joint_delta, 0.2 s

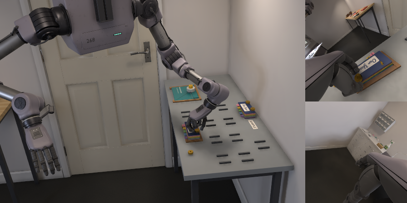R joints -49 58 135 5 -47 54, 305 -371 1029, 0 0 -100, 100 0 0, 96, tips 15 -12 123, 26 105 124, 5 106 125, -16 106 122, -40 102 103. L joints -13 28 97 61 -99 -114, 240 346 852, 0 0 -100, 47 88 0, 29, tips 15 -25 123, 22 -68 125, 5 -69 125, -12 -42 59, -28 -39 53. Torso joints 707. Base. Camera 1332 -520 1709, -78 45 -45, 53 84 -8

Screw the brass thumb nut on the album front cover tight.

R499500500499500500500 L436557538584657659502t500501501i500500500m500500500r500502506l500501504 B500500500
